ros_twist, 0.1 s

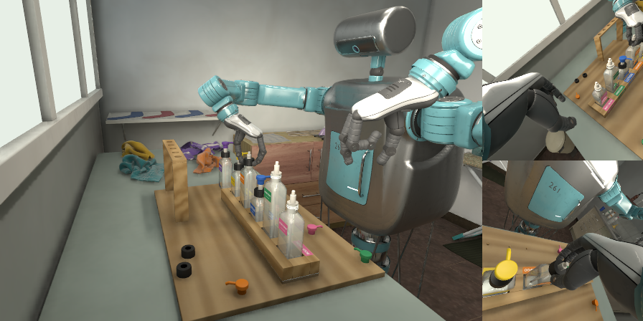R 439 -63 197, 0 -1 -100, -79 62 0, 28, tips 15 25 124, 24 68 126, 6 67 126. L 387 347 312, -6 -20 -98, -95 30 0, 25, tips 15 -19 124, 15 -74 125, 7 -44 74. Base. Camera 749 745 447, -32 -90 -28, -94 33 2

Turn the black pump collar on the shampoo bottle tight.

right_twist: {linear: {x: -0.004, y: -0.004, z: -0.002}, angular: {x: -0.02, y: 0.00, z: -2.09}}
right_gripper: {position: 0.011}
right_thumb: {thumb_x: -0.002, thumb_y: 0.012, thumb_z: -0.001}
right_index: {index_x: 0.000, index_y: 0.000, index_z: 0.000}
right_middle: {middle_x: 0.000, middle_y: 0.000, middle_z: 0.000}
left_twist: {linear: {x: 0.000, y: 0.000, z: 0.000}, angular: {x: 0.00, y: 0.00, z: 0.00}}
left_gripper: {position: 0.025}
left_thumb: {thumb_x: 0.000, thumb_y: 0.000, thumb_z: 0.000}
left_index: {index_x: 0.000, index_y: 0.000, index_z: 0.000}
left_middle: {middle_x: 0.000, middle_y: 0.000, middle_z: 0.000}
cmd_vel: {linear: {x: 0.000, y: 0.000}, angular: {z: 0.00}}
